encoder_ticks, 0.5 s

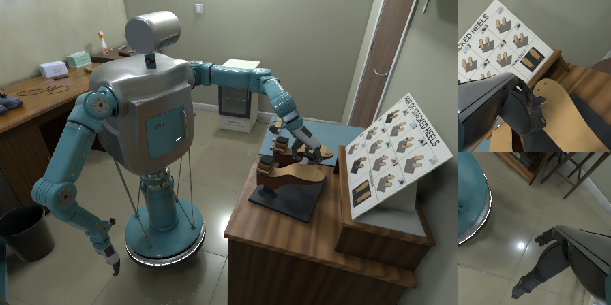R joints 31 51 -117 78 -15 -32 113, 108 -384 426, -50 -14 -86, 86 4 -50, 96, tips 15 -12 123, 21 106 124, 4 106 125. L joints 102 24 -88 71 56 -71 62, 702 154 932, 2 0 -100, -99 -17 -2, 10, tips 17 -29 106, 18 -64 108, 7 -44 63. Torso joints 218. Base. Camera 959 -606 1476, -52 66 -55, 78 62 1
2400,2627,721,2933,1883,1684,3334,96,15,-12,123,21,106,124,4,106,125,3209,2319,1044,2856,2691,1236,2751,10,17,-29,106,18,-64,108,7,-44,63,218,0,0,2048

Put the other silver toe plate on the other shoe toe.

2400,2627,721,2933,1882,1684,3334,96,15,-12,123,21,106,124,4,106,125,3199,2287,1043,2806,2679,1258,2743,0,17,-32,105,19,-59,106,7,-44,63,218,0,0,2048
